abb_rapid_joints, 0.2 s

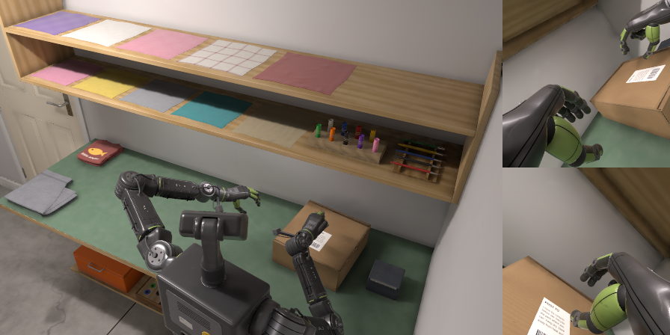R joints 42 10 -46 102 -19 -67 50, 618 -23 206, 66 2 -75, 75 4 66, 46, tips 15 16 125, 24 77 126, 6 77 125, -10 41 66, -22 39 59. L joints 129 65 -146 109 -15 0 114, 544 248 220, 40 -28 -87, -72 50 -49, 50, tips 15 -14 125, 21 -80 126, 4 -79 126, -12 -80 122, -28 -82 109. Torso joints 437. Base. Camera -555 -539 1384, 66 47 -58, 58 -81 0
T_ROB_R: MoveAbsJ [41.6,10.4,-46.2,101.8,-19.3,-67.4,49.6], vmax, fine, tool0;
T_ROB_R: g_MoveTo 46.1;
T_ROB_R: Set_thumb [15.0,16.0,124.6];
T_ROB_R: Set_index [24.0,77.1,125.7];
T_ROB_R: Set_middle [6.4,77.2,125.4];
T_ROB_R: Set_ring [-9.8,40.7,66.2];
T_ROB_R: Set_little [-21.7,39.5,59.2];
T_ROB_L: MoveAbsJ [129.3,64.9,-146.4,109.1,-15.1,0.5,114.0], vmax, fine, tool0;
T_ROB_L: g_MoveTo 50.4;
T_ROB_L: Set_thumb [15.1,-14.1,124.8];
T_ROB_L: Set_index [21.5,-79.5,126.0];
T_ROB_L: Set_middle [3.8,-79.5,125.6];
T_ROB_L: Set_ring [-12.4,-79.7,121.7];
T_ROB_L: Set_little [-27.7,-82.0,109.3];
Set_torso [437.4];
Set_base [0.0,0.0,0.0];

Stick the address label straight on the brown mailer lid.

T_ROB_R: MoveAbsJ [41.5,10.4,-46.2,101.7,-19.4,-67.3,49.7], vmax, fine, tool0;
T_ROB_R: g_MoveTo 45.7;
T_ROB_R: Set_thumb [15.1,16.0,124.6];
T_ROB_R: Set_index [23.9,77.0,125.7];
T_ROB_R: Set_middle [6.3,77.6,125.3];
T_ROB_R: Set_ring [-9.8,40.6,65.8];
T_ROB_R: Set_little [-21.3,39.6,58.4];
T_ROB_L: MoveAbsJ [131.8,68.2,-148.5,110.6,-48.3,0.8,145.5], vmax, fine, tool0;
T_ROB_L: g_MoveTo 51.0;
T_ROB_L: Set_thumb [15.1,-13.5,124.8];
T_ROB_L: Set_index [21.4,-79.9,126.0];
T_ROB_L: Set_middle [3.9,-79.9,125.6];
T_ROB_L: Set_ring [-12.4,-80.2,121.7];
T_ROB_L: Set_little [-27.7,-82.3,109.2];
Set_torso [438.3];
